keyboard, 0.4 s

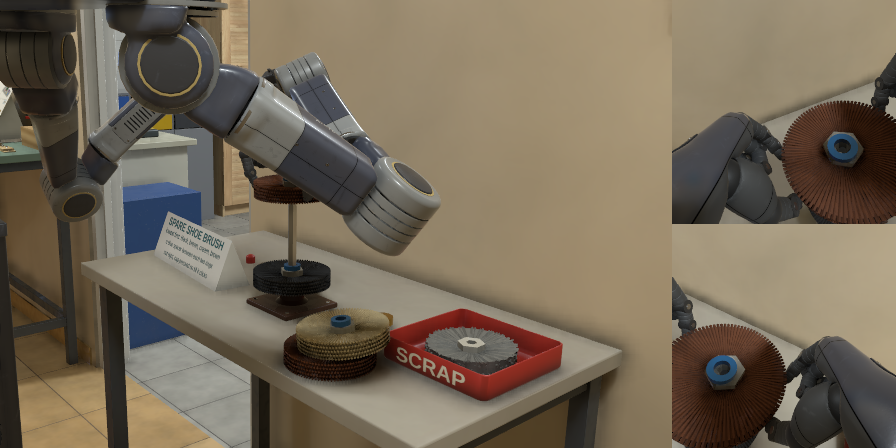R -22 249 1267, -23 94 24, 73 0 69, 26, tips 13 19 124, 14 76 125, 6 44 73, -10 40 65, -21 39 58. L -118 248 1366, 24 94 -24, -71 0 -70, 25, tips 12 -19 124, 14 -75 125, 6 -44 72, -10 -40 65, -21 -39 58. Base. Camera 473, 0 23 97, 100 -2 0

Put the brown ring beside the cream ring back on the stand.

R> a2 f36 x2 L> a1 f35 s1 x2
